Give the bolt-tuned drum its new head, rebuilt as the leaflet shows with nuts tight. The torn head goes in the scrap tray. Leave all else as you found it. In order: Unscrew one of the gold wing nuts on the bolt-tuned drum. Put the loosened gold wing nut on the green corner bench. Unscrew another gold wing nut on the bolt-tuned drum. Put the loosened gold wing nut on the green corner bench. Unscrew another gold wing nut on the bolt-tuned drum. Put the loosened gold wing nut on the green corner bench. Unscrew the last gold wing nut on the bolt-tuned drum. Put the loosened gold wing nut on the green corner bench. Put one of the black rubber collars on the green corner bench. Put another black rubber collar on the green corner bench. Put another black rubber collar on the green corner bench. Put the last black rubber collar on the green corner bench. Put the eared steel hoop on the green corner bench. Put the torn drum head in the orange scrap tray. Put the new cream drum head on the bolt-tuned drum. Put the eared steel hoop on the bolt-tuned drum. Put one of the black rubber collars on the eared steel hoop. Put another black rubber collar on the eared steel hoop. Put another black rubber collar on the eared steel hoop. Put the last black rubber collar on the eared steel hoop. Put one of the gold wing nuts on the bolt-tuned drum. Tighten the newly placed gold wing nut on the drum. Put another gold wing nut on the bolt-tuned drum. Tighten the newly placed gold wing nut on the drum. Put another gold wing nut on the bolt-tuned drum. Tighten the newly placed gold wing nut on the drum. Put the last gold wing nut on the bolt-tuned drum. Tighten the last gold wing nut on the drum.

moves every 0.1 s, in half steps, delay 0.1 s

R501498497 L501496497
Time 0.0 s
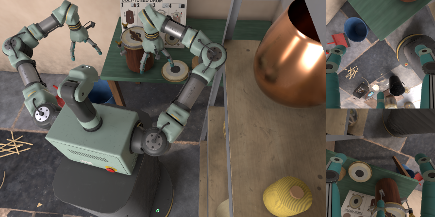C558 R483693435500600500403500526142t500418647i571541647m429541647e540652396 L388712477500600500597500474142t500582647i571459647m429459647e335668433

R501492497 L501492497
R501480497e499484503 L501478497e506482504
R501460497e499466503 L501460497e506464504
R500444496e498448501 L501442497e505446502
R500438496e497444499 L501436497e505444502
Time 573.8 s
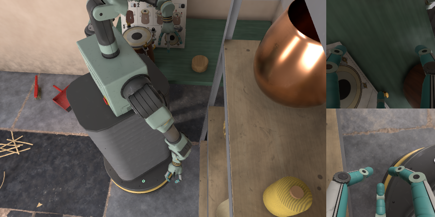C558 R501876347485591461426515565036t500474646i522513647m478513647e510754354 L497754526505594466491467406142t500582646i570459646m429459647e430669544

L443508508
L455506506
L467504502
L481502501
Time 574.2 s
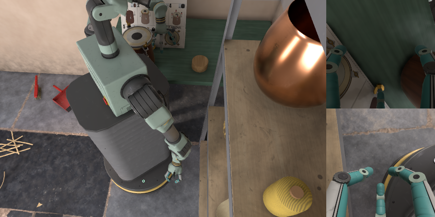C558 R501876347485591461426515565036t500474646i522513647m478513647e510754354 L489755528505594466491467406142t500582646i570459646m429459647e422670544

hold
hold
hold
L499504496
L499512496
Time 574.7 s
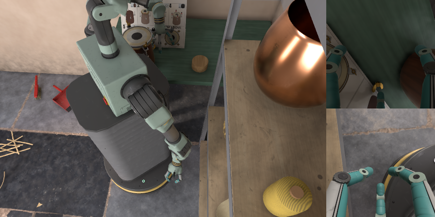C558 R501876347485591461426515565036t500474646i522513647m478513647e510754354 L488756528505594466491467406142t500582646i570459646m429459647e421670544

L500518496
L503516497
L506510493
L509504490
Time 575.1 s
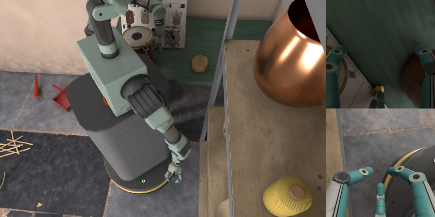C558 R501876347485591461426515565036t500474646i522513647m478513647e510754354 L488759528505594466491467406142t500582646i570459646m429459647e423671544

L514502486
L518500485
L521500482
L524498478
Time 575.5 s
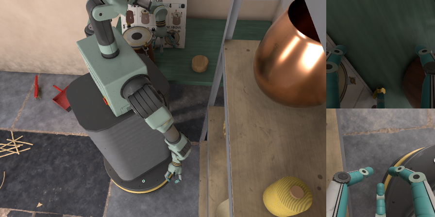C558 R501876347485591461426515565036t500474646i522513647m478513647e510754354 L491760526505594466491467406142t500582646i570459646m429459647e426672544

L525498476
L529498474
L529498474
L526496478
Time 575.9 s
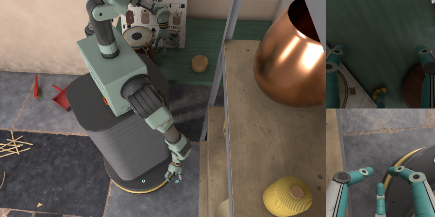C558 R501876347485591461426515565036t500474646i522513647m478513647e510754354 L496760522505594466491467406142t500582646i570459646m429459647e430673544

L517496483
hold
L500498496
hold
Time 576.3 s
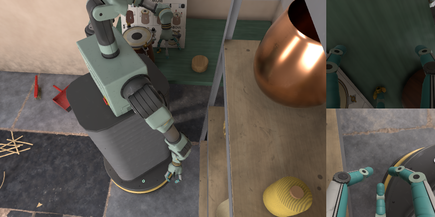C558 R501876347485591461426515565036t500474646i522513647m478513647e510754354 L498760520505594466491467406142t500582646i570459646m429459647e433673543

hold
L511498494
L521498488504498500500
L531498485506496500500
L532498484506496500500
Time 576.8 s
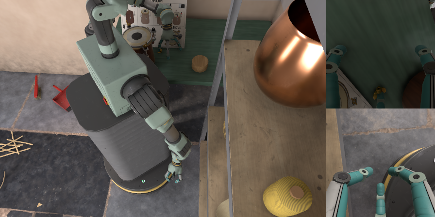C558 R501876347485591461426515565036t500474646i522513647m478513647e510754354 L501760519505595468492468405142t500582646i570459646m429459647e436673543

L532498484506496500500
L534500483506496500500
L534500483506494500500
L534498483506494500500
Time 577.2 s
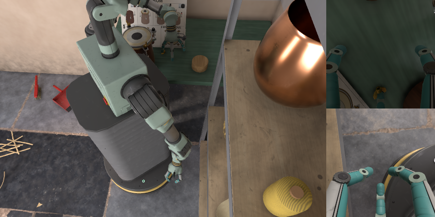C558 R501876347485591461426515565036t500474646i522513647m478513647e510754354 L507761516506596471495472404142t500582646i570459646m429459647e441673542

L531498485506494498500
L527498486506496498500
L517498489
hold
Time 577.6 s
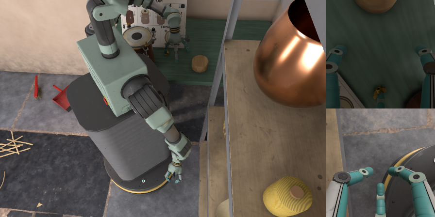C558 R501876347485591461426515565036t500474646i522513647m478513647e510754354 L513761514507596475497475403142t500582646i570459646m429459647e446673541

hold
hold
L511496490
L525496480502500499500
L539496473
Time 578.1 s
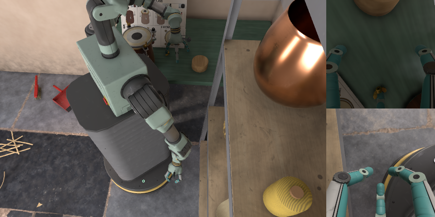C558 R501876347485591461426515565036t500474646i522513647m478513647e510754354 L514761514507596475498475403142t500582646i570459646m429459647e448673540

L542496470501500497500e549500484
Re504500499 L544496469
L544496469
L544494469501500497500
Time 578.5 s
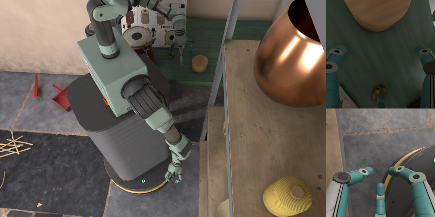C558 R501876347485591461426515565036t500474646i522513647m478513647e511754353 L521761509508597475497475403142t500582646i570459646m429459647e456673537

L542496470
L536498476501500497500
L529498481
L517498487
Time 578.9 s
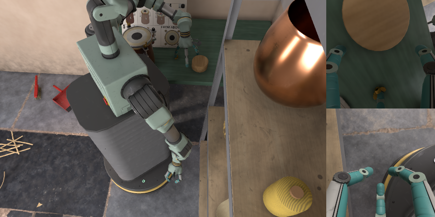C558 R501876347485591461426515565036t500474646i522513647m478513647e511754354 L529761504509597476497476403142t500582646i570459646m429459647e462674534

hold
hold
hold
hold
hold
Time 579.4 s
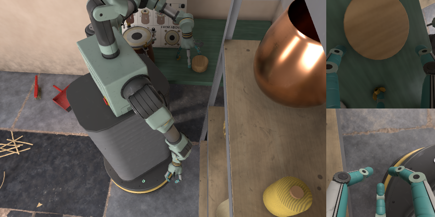C558 R501876347485591461426515565036t500474646i522513647m478513647e511754354 L530761503509597476497476403142t500582646i570459646m429459647e463674534

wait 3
L487490500t500491500i493505500m507504500
L480484503t500487500i489506500m511506500
L474476505t500488500i490506500
L479472506t500492500i490506500m509505500
L481468507t500494500i490506500m509505500
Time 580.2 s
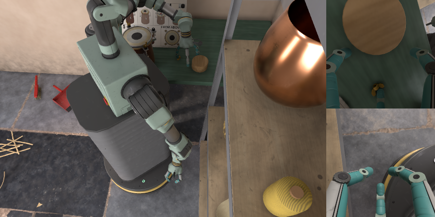C558 R501876347485591461426515565036t500474646i522513647m478513647e511754354 L527758504509597476497476403122t500569647i560465647m439465647e460672535

L484470508502502499500t500495500i490506500m510506500
L480476509504508500500t500495500i490506500m509505500
L476484511509514501500t500494500i490506500m509505500
L473492512511520502500t500492500i491505500m510506500
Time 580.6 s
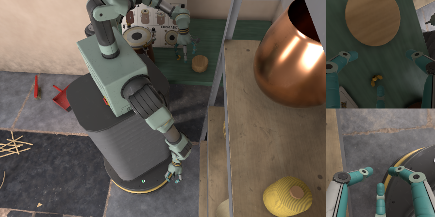C558 R501876347485591461426515565036t500474646i522513647m478513647e511754354 L525754505509597477495477403100t500562647i548472647m450471647e457668537

L471498513514524503500t500492500i496502500m504502500
L471500513516526503500t500491500i497502500m504502500
L469502514516526503500t500492500i499501500m503502500
L469502514516526503500t500501500i495503499m505503499
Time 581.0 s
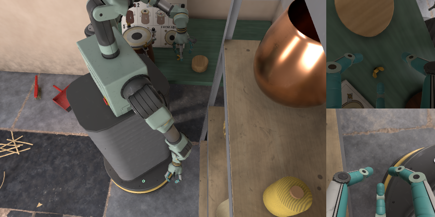C558 R501876347485591461426515565036t500474646i522513647m478513647e511754354 L520754508505599484481485403083t500552647i542476647m457475647e456665537

L469500514516526503500t500493499i486508497m515509497
L471500513516526503500t500497500i497502500m503502500
L471500513516526503500i504498501m497498501
L470504511514524503500
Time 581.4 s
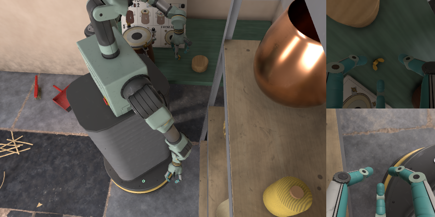C558 R501876347485591461426515565036t500474646i522513647m478513647e511754354 L514755511502600493466494406067t500546646i534481646m466480646e455662537

L469508509511520502500
L472512504507512502500
L472516500504506500500i501499500
L473518497
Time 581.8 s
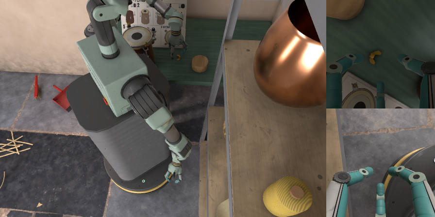C558 R501876347485591461426515565036t500474646i522513647m478513647e511754354 L509756513500600499456499410077t500547647i540477647m460477647e454662538

L476518498
L482512498
hold
hold
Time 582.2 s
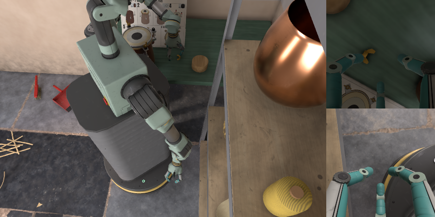C558 R501876347485591461426515565036t500474646i522513647m478513647e511754354 L506760513500600500455500410077t500547647i541477647m460477647e452663539

hold
L499504496
L500510496
L500514496499500498500
L501512497
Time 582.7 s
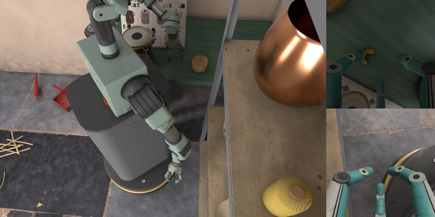C558 R501876347485591461426515565036t500474646i522513647m478513647e511754354 L506761512500600500455500410077t500547647i541477647m460477647e453664538

hold
hold
L500502500
L504502500
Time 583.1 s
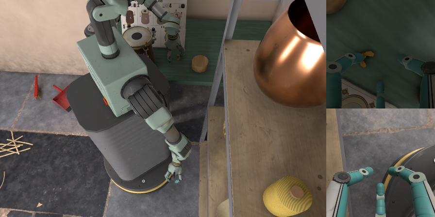C558 R501876347485591461426515565036t500474646i522513647m478513647e511754354 L506762512501600500455500410077t500547647i541477647m460477647e452665538

L508502499
L508502499i499499500
L508500497
L508500499
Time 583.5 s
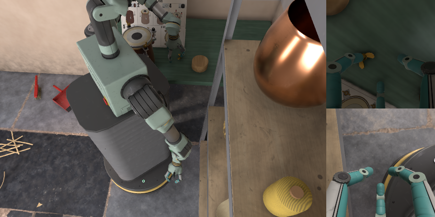C558 R501876347485591461426515565036t500474646i522513647m478513647e511754354 L508763512501600500455500411078t500547647i541477647m460477647e454666538

L510500498
L510500498
L509502497
L509502497
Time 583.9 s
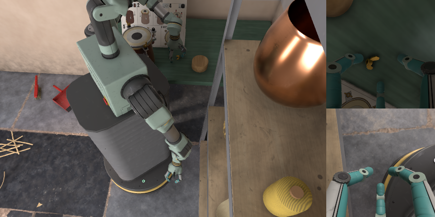C558 R501876347485591461426515565036t500474646i522513647m478513647e511754354 L509763512500600500456500410078t500547647i541476647m460477647e456666537

L510498498
L508490499
L504480499
L501472497
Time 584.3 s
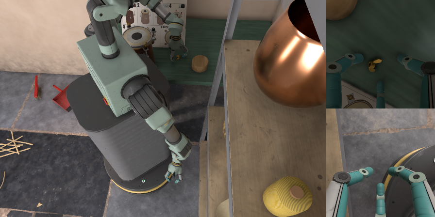C558 R501876347485591461426515565036t500474646i522513647m478513647e511754354 L511763512500600500456500410078t500547647i541476647m460477647e457666537

L499466498
L497468499
L498476501
hold
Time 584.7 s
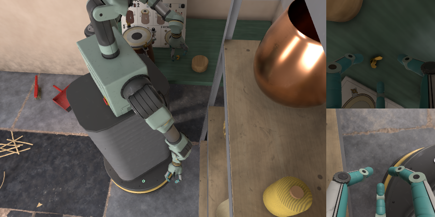C558 R501876347485591461426515565036t500474646i522513647m478513647e511754354 L511758512501600500455500410078t500547647i541476647m460477647e456663537

hold
hold
L483498500
L467502502503500501500
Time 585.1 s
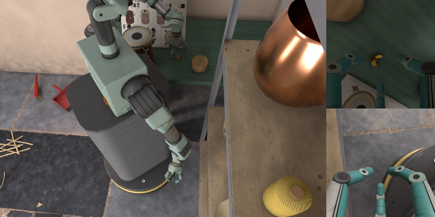C558 R501876347485591461426515565036t500474646i522513647m478513647e511754354 L511757512500600500455500410078t500547647i541476647m460477647e455662537

L456506503
L461512504
L475518503
L487522500
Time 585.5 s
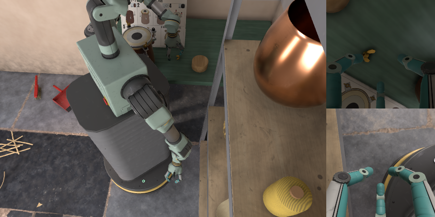C558 R501876347485591461426515565036t500474646i522513647m478513647e511754354 L504759513500600501456501410078t500547647i541476647m460477647e451663539

L496516500
L499508498
L502502499i500501500
L506502498
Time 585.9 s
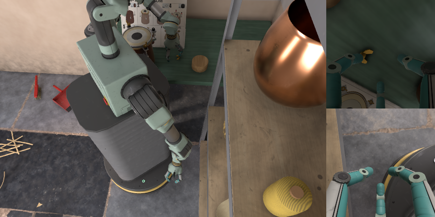C558 R501876347485591461426515565036t500474646i522513647m478513647e511754354 L504762513500600501456501410078t500547647i541476646m460477647e451665539

L508504499
L508504499
L508502499
L508500499i499500501
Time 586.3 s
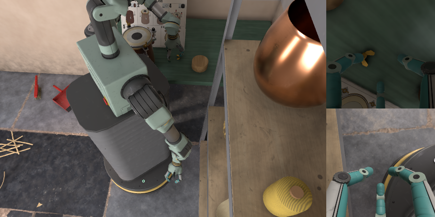C558 R501876347485591461426515565036t500474646i522513647m478513647e511754354 L506762513500600501455501410077t500547647i541477646m460477647e452665538

L508502499
L509502501i499499501
hold
hold
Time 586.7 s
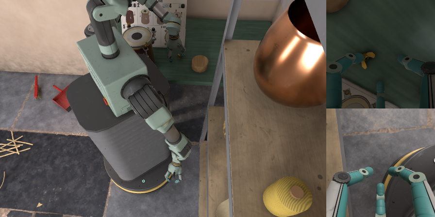C558 R501876347485591461426515565036t500474646i522513647m478513647e511754354 L508763513500600501456501410078t500547647i541477647m460477647e454666538

hold
L499500498
L501500497i499500500
L506502498
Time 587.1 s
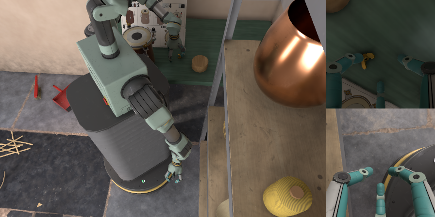C558 R501876347485591461426515565036t500474646i522513647m478513647e511754354 L508763513500600501456501410078t500547647i541476647m460477647e454666538

L506502498
L506504498
L506502498
L506502500
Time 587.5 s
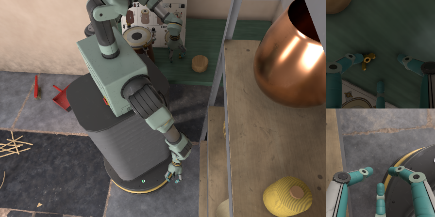C558 R501876347485591461426515565036t500474646i522513647m478513647e511754354 L509764513500600501455500410077t500547647i541476647m460477647e455667537

L506500500i500501500
L508498499
L510494498
L508486497
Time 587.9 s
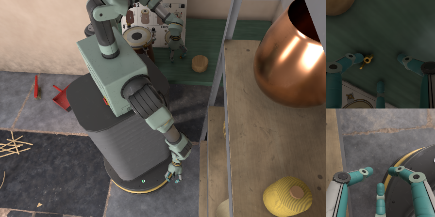C558 R501876347485591461426515565036t500474646i522513647m478513647e511754354 L511764513500600500455500410077t500547647i541477647m460477647e457667537

L504476499
L499468498
L497466499
L497476499
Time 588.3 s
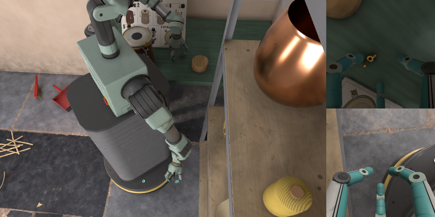C558 R501876347485591461426515565036t500474646i522513647m478513647e511754354 L511760513500600501456501410077t500547647i541477647m460477647e456664537

hold
hold
hold
hold
L504494499500506500500t500492494i493504493m507504492
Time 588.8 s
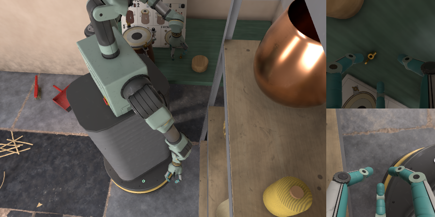C558 R501876347485591461426515565036t500474646i522513647m478513647e511754354 L511759513500600501456500410077t500547647i541477647m460477647e456663537

L510490498499512498500t500488490i489506489m510506488
L519492499499518498500t500488489i489506487m511506487
L525498497499520498500t500490493i498501499m502502499
L527506499500522500500t500494499i493504499m507504499
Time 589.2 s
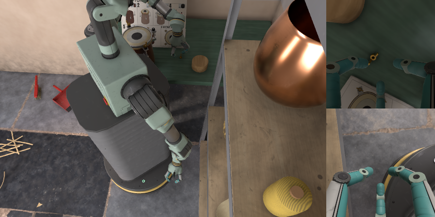C558 R501876347485591461426515565036t500474646i522513647m478513647e511754354 L514758514501600500448500415051t500533636i529483636m471483635e458663536

L525510497498522501500t500502501i497502497m503502497
L517514500500520500500t500503499i498501495m502501496
L510514498500516500500t500500496i500500496m500500497
L504514499t500497497i498501498m502501498
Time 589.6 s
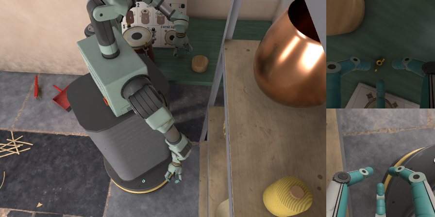C558 R501876347485591461426515565036t500474646i522513647m478513647e511754354 L518761513500600500438500422046t500533635i527485633m474485633e461665535

L501512497500504500500t500495499i491505495m509505495
Lt500501502i499500500m500499500
Lt500500499i499501500m501500500
Li505498502m495497502
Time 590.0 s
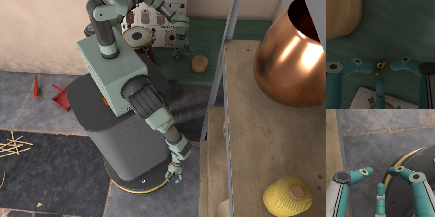C558 R501876347485591461426515565036t500474646i522513647m478513647e511754354 L518763513500600500436500423040t500531634i523487631m477486631e462666534

Lm497499501
hold
L498500501t500498500i496502500m503502500
L499510503t500490500i490505500m510506500
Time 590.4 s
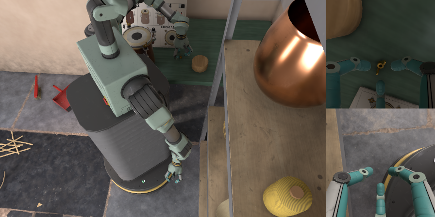C558 R501876347485591461426515565036t500474646i522513647m478513647e511754354 L518763513500600500436500423042t500530632i525486632m475485632e462666534

L499524503t500488500i490505500
L500532500t500489500i490506500m510506500
L499534498t500491500i496502500m504502500
L500522500t500499500i496502500m504502500
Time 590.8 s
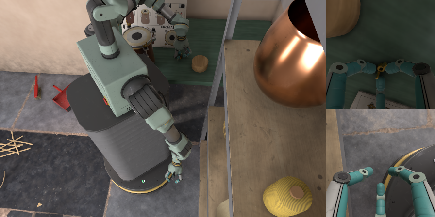C558 R501876347485591461426515565036t500474646i522513647m478513647e511754354 L519768514500600499436500423017t500516633i514492632m486492632e463670534

L498510501t500499500
Lt500502499i499501499m501501499
Lt500499499i496502498m503502498
Lt500497498i494504496m506503496
